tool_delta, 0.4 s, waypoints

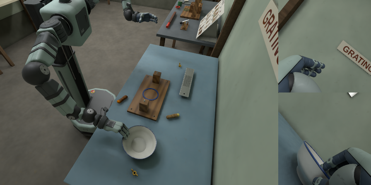R -53 701 342, 56 80 -22, 75 -60 -28, 0, tips 14 33 104, 20 44 105, 3 42 104, -10 43 103. L 60 400 941, 16 -7 -98, -98 12 -17, 81, tips 13 10 103, 18 -89 104, 3 -89 105, -11 -90 102. Base. Camera 751, 1 75 66, 100 -1 0

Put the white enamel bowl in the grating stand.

R501536454500501499501t500519491i497487494m501497499r501496498 L500500499500500500500
